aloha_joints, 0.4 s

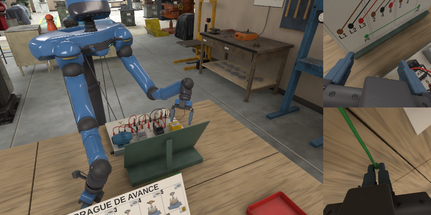R joints 31 54 46 -26 -103 -57, 557 -618 65, -29 -32 -90, 38 -90 20, 10. L joints -8 42 83 36 -105 -52, 658 2 167, 15 -60 -79, -97 -24 0, 94. Torso joints 632. Base. Camera 1109 -865 846, -48 71 -51, 84 54 -2
[-0.145, 0.731, 1.453, 0.634, -1.838, -0.903, 1.00, 0.549, 0.939, 0.799, -0.448, -1.799, -1.000, 0.11, 0.632, 0.000, 0.000, 0.000]

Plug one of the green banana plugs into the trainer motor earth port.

[-0.145, 0.731, 1.454, 0.634, -1.839, -0.902, 1.00, 0.511, 1.005, 0.854, -0.108, -1.885, -0.498, 0.00, 0.632, 0.000, 0.000, 0.000]
